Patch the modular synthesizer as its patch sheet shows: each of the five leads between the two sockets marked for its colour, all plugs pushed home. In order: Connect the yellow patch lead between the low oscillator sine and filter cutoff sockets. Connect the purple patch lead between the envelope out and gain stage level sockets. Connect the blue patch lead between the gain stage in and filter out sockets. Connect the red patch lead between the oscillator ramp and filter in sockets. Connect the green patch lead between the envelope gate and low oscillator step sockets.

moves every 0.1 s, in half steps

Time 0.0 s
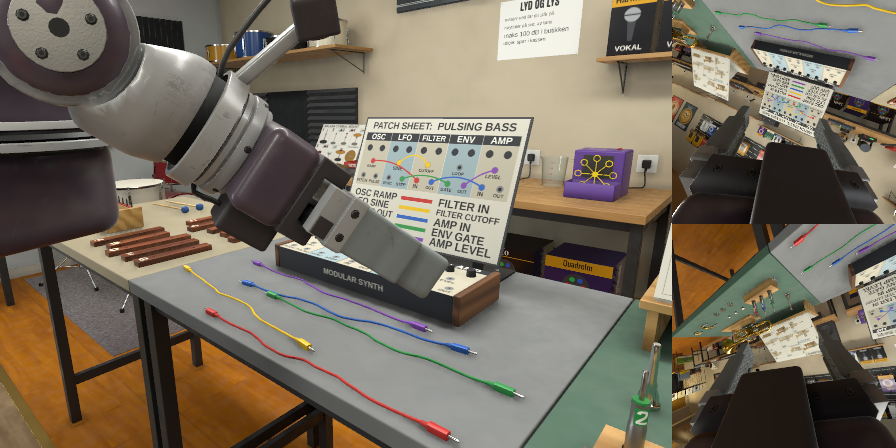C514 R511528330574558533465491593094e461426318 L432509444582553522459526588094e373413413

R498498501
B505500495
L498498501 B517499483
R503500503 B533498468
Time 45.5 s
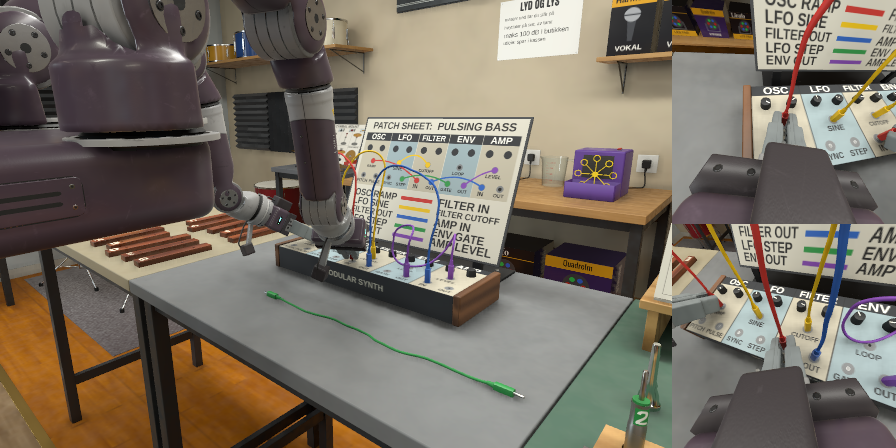C514 R507575476521559578597500474009e485476410 L487574509574549545551500414008e429480467

R499522494 L498520496
hold
R500504497 L498504496
R500496497 L500498497
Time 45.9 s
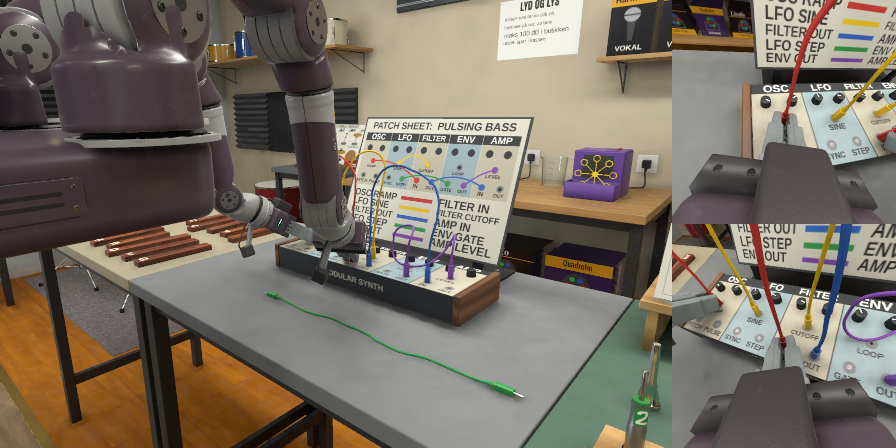C514 R507576476521560577597500474009e485477410 L487575509574551544551500414008e429481467

hold
R498500499 L500500497
hold
hold
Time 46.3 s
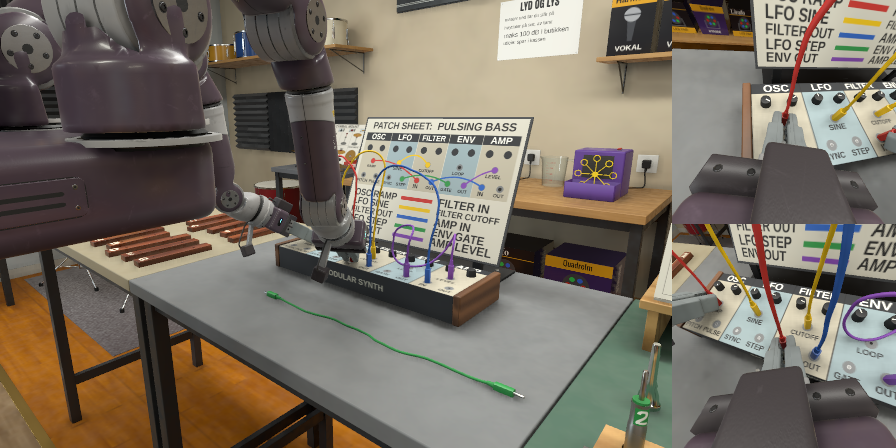C514 R507576476521561577596500474009e485476410 L487575509574551544551500414008e429480467

hold
R500500497500500500510 L500500497499500502510
R500500497500500500507 L500500497499500502507
hold
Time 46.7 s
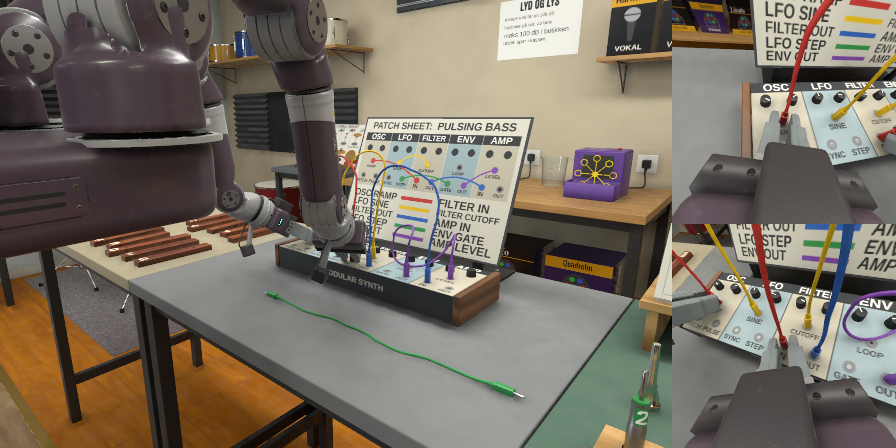C514 R507576476521561577596500474016e485476410 L487575509573552544551500414015e429480467

hold
R498496496 L495496496
R496486476 L481486485
R494476449 L465476473
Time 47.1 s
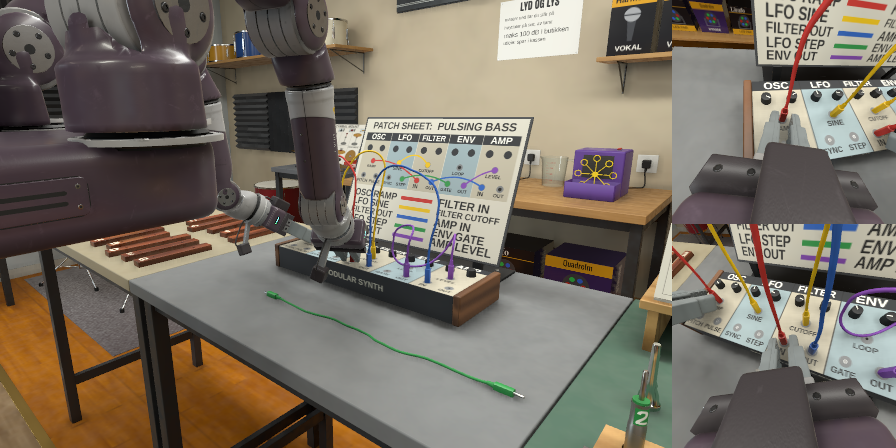C514 R506575473521561577596500474016e485474409 L484573508573552544551500414015e428478467

R500470422497498500500 L452470458500504503500
R508470402493494499500 L446470448499508507500
R519474394480486497500 L452474445498516519500
R529478391468480495516 L459478445495524532516
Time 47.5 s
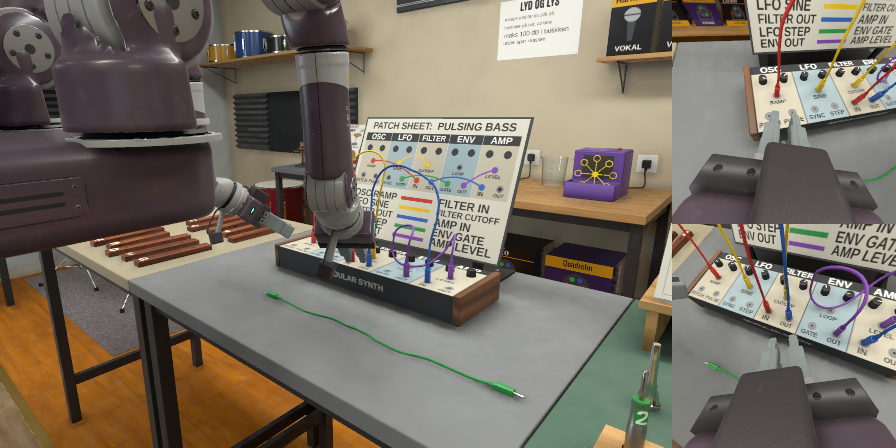C514 R509569451517569571598495481016e490463400 L473568497571560537544504410015e423468465

R538484393461476492500 L466484446495530542500
R546490392453474489500 L470490447497534546500
R553494392450472486500 L473494446498536552500
R554496395448472485500 L478496450500536553500
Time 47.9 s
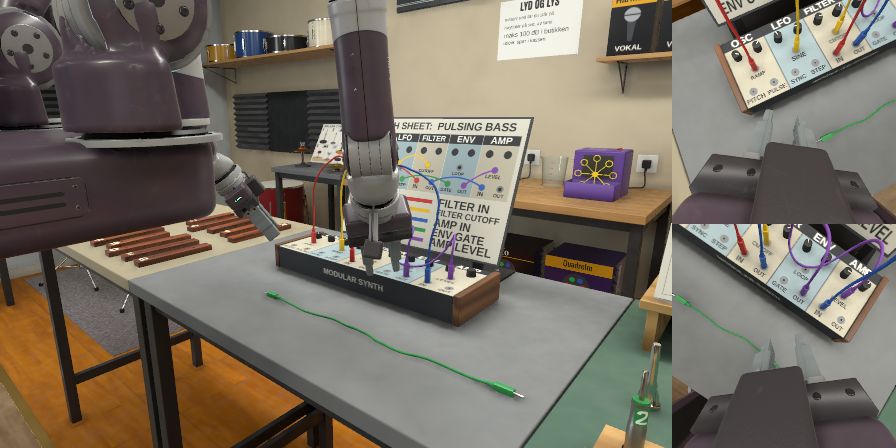C514 R520567428512587547599484504032e498451389 L467566486552583521517514402031e423453460

R557500397447474484500 L484500452501536554500
R560502400447474484500 L487504455503536555500
R559508404445474486500 L490508454504536556500
R560510410445474486500 L494510455507536556500
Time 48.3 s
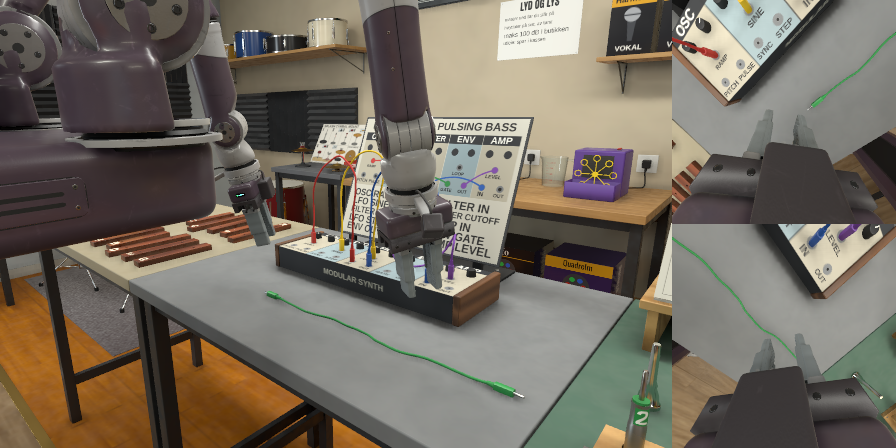C514 R533568407517598514593480531032e504446386 L465567476519597514484517403031e431447454

R559514414444472484500 L497514458507536556500
R557516420444472484500 L499518459508536555500
R554520428444472484500 L502524461508536555500
R550526435447472484500 L505528464511536551500
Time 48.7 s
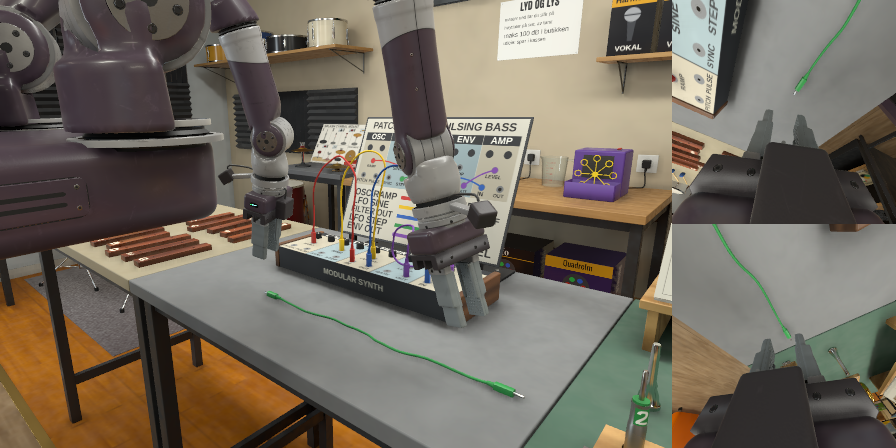C514 R545573391527594479582488556032e508452388 L466572467483596520453510412031e447452446

R544534443448470482500 L507536465514538551500
R537542453450470479500 L510544470514536547500
R523546470464478485500 L509548479511526531500
R510542487480488490500 L504544485507514518500
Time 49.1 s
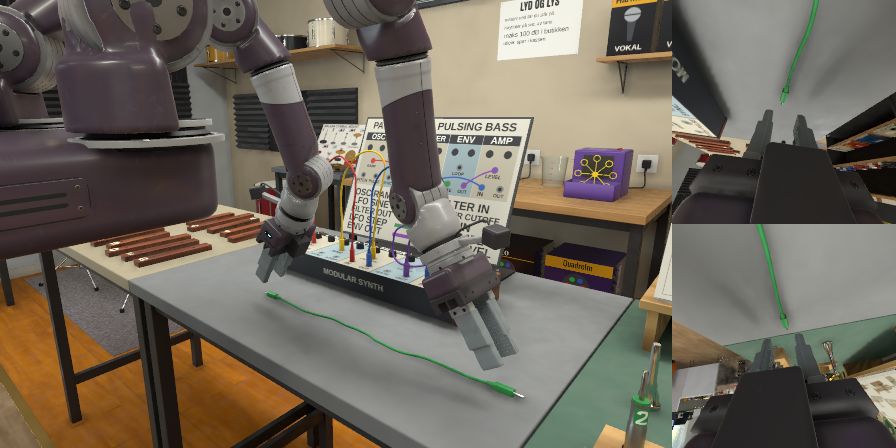C514 R553583382542581459570500571032e509468392 L468582461462586535433500426031e459469436

R502522497491494493500 L501526493
R497506500 L498508499502502501500
hold
hold
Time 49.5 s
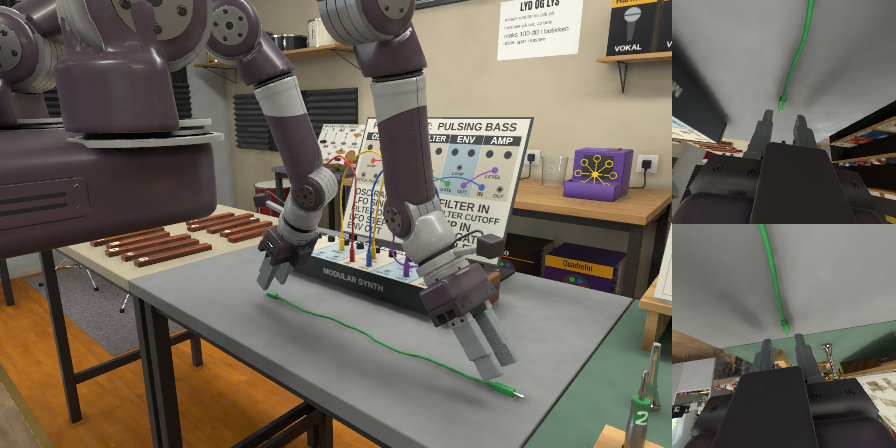C514 R552585382545579458569500573032e509473393 L468584461461584536432500427031e461474434

hold
hold
L496498502
hold
hold
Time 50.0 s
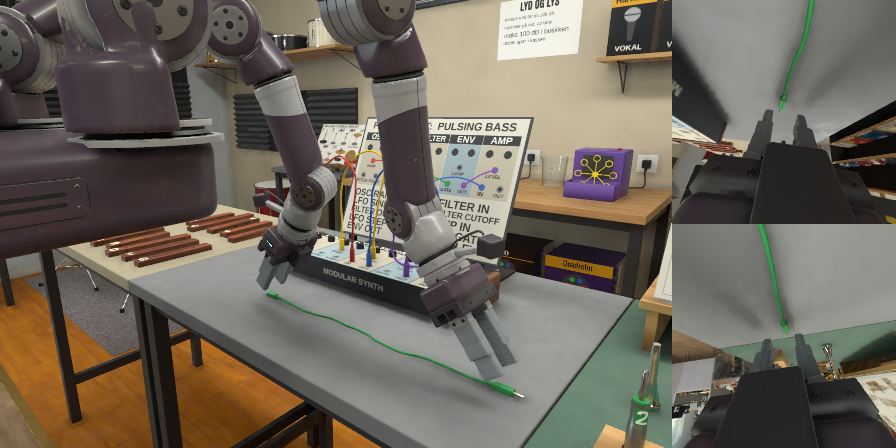C514 R553585382545579458569500573032e509473393 L468584461461585536432500427031e461474434

hold
R500506503500498500485 L500508503501500498485
R504516505 L504520505501502498500
R502522504 L504524505
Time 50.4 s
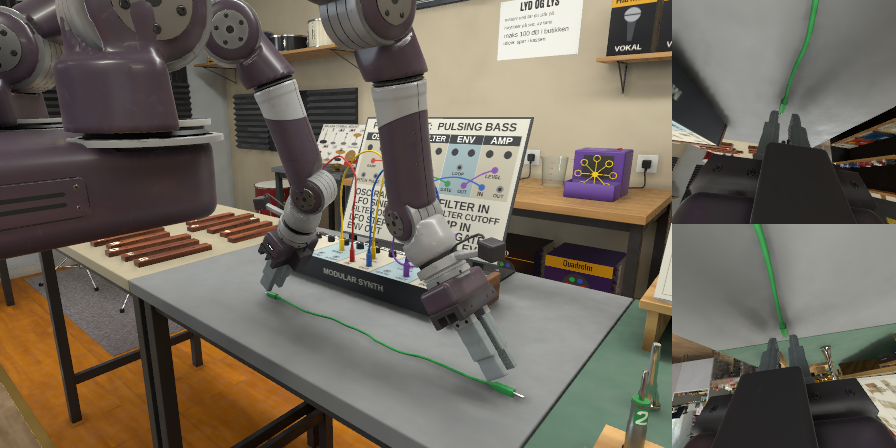C514 R553587383545579458568500573017e509475394 L469586461461584537431500427016e461476434

R500522503 L500522503
R497516500 L497518500
R498508499 L497512500
R498506499 L498506499
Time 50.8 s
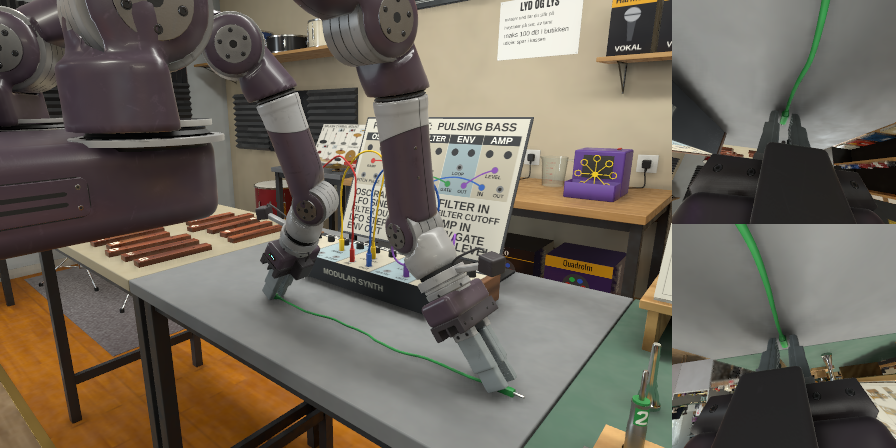C514 R553591383545579458568500573017e510479394 L469591462461584537431500427016e461480435

R497504500 L498504499
L497502500
hold
hold
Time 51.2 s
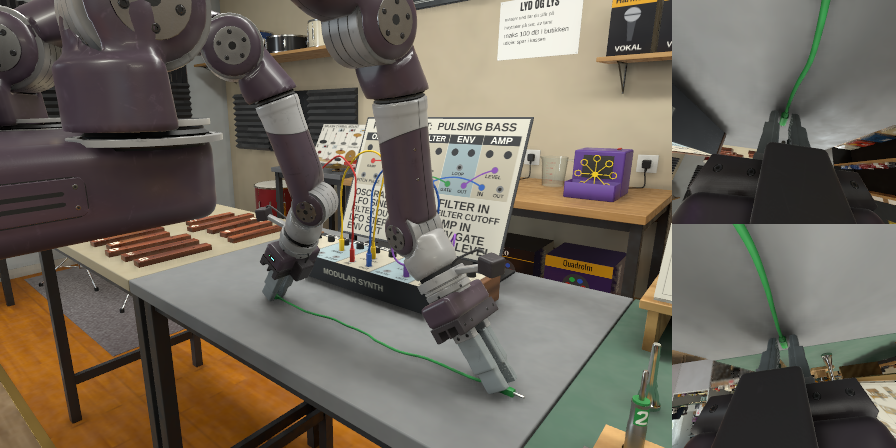C514 R554591383545579458568500573017e510480394 L469591462462584537431501427016e461481435

R497504500502500501483 L497502500498500499483
hold
hold
L496502499
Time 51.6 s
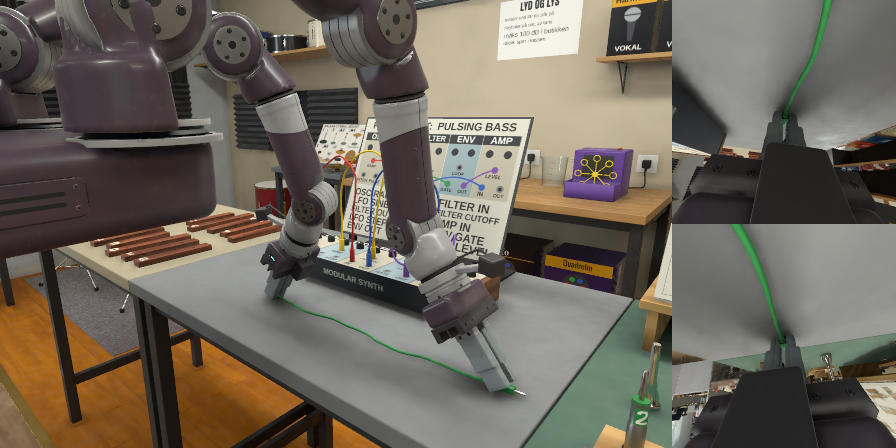C514 R554591383545579459568499573009e510479394 L469591462462585537431501427009e461480435

hold
hold
R493478499503502502500 L496476499498498499500
R488450506509506505500 L496448499495494494500
R481424521525518510500 L499424504490482477500
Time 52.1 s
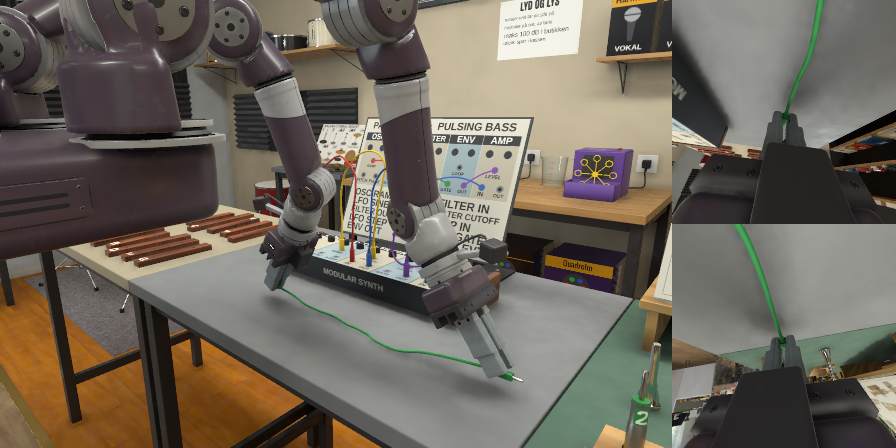C514 R552584384542582462571497571009e509474393 L469584462465588534434502425009e460474435

R469416534543528513500 L499416507486470459500
R460424548552532515500 L501426511484466449500
R459438557555534514500 L505440514483466447500
R460452565557534514500 L511452516485466445500
